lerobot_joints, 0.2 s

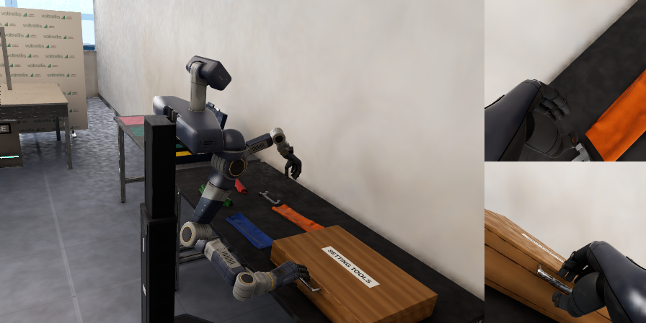R joints -8 -21 84 83 107 -83 -98, 258 -470 946, 74 5 -67, 67 4 74, 24, tips 15 27 124, 21 66 126, 4 67 125, -12 66 122, -28 69 109. L joints 19 51 -38 78 23 -87 18, 612 149 1043, -9 -1 -100, -99 8 9, 28, tips 15 -25 124, 21 -69 125, 4 -68 125, -12 -69 122, -28 -71 109. Torso joints 687. Base. Camera -475 -1376 1799, 43 83 -35, 90 -43 8
{"right_j1.pos": -7.5, "right_j2.pos": -21.0, "right_j3.pos": 84.5, "right_j4.pos": 82.6, "right_j5.pos": 107.3, "right_j6.pos": -82.6, "right_j7.pos": -98.2, "right_grip.pos": 25, "right_thumb_x.pos": 15.3, "right_thumb_y.pos": 27.2, "right_thumb_z.pos": 124.5, "right_index_x.pos": 21.2, "right_index_y.pos": 66.1, "right_index_z.pos": 125.7, "right_middle_x.pos": 3.9, "right_middle_y.pos": 66.5, "right_middle_z.pos": 125.4, "right_ring_x.pos": -12.4, "right_ring_y.pos": 66.5, "right_ring_z.pos": 121.9, "right_little_x.pos": -27.8, "right_little_y.pos": 69.0, "right_little_z.pos": 109.3, "left_j1.pos": 18.6, "left_j2.pos": 50.7, "left_j3.pos": -38.2, "left_j4.pos": 78.2, "left_j5.pos": 23.0, "left_j6.pos": -87.1, "left_j7.pos": 18.5, "left_grip.pos": 29, "left_thumb_x.pos": 15.0, "left_thumb_y.pos": -25.3, "left_thumb_z.pos": 124.1, "left_index_x.pos": 21.0, "left_index_y.pos": -68.5, "left_index_z.pos": 125.1, "left_middle_x.pos": 4.1, "left_middle_y.pos": -68.4, "left_middle_z.pos": 125.1, "left_ring_x.pos": -12.4, "left_ring_y.pos": -68.7, "left_ring_z.pos": 121.7, "left_little_x.pos": -27.9, "left_little_y.pos": -71.0, "left_little_z.pos": 109.2, "t1.pos": 687.4, "forward.pos": 0.0, "left.pos": 0.0, "turn_left.pos": 0.0}

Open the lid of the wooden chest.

{"right_j1.pos": -8.5, "right_j2.pos": -19.8, "right_j3.pos": 84.2, "right_j4.pos": 81.6, "right_j5.pos": 106.3, "right_j6.pos": -81.4, "right_j7.pos": -99.1, "right_grip.pos": 25, "right_thumb_x.pos": 15.3, "right_thumb_y.pos": 27.2, "right_thumb_z.pos": 124.5, "right_index_x.pos": 21.2, "right_index_y.pos": 66.5, "right_index_z.pos": 125.9, "right_middle_x.pos": 3.9, "right_middle_y.pos": 66.5, "right_middle_z.pos": 125.4, "right_ring_x.pos": -12.4, "right_ring_y.pos": 66.4, "right_ring_z.pos": 121.9, "right_little_x.pos": -27.7, "right_little_y.pos": 68.9, "right_little_z.pos": 109.2, "left_j1.pos": 18.6, "left_j2.pos": 50.7, "left_j3.pos": -38.2, "left_j4.pos": 78.2, "left_j5.pos": 23.0, "left_j6.pos": -87.1, "left_j7.pos": 18.5, "left_grip.pos": 29, "left_thumb_x.pos": 14.9, "left_thumb_y.pos": -25.4, "left_thumb_z.pos": 124.1, "left_index_x.pos": 21.0, "left_index_y.pos": -68.3, "left_index_z.pos": 125.0, "left_middle_x.pos": 4.1, "left_middle_y.pos": -68.7, "left_middle_z.pos": 125.1, "left_ring_x.pos": -12.9, "left_ring_y.pos": -68.4, "left_ring_z.pos": 122.0, "left_little_x.pos": -27.8, "left_little_y.pos": -71.2, "left_little_z.pos": 109.2, "t1.pos": 687.4, "forward.pos": -0.1, "left.pos": -0.1, "turn_left.pos": 0.0}
